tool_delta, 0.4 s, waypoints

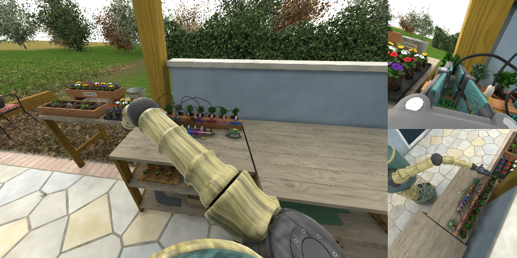R -418 489 967, 14 1 99, 99 0 -14, 12. Base. Head -36 35. Camera 615, 0 57 82, 100 0 0

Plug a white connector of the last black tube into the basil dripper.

R503500500500500500513 B500500500
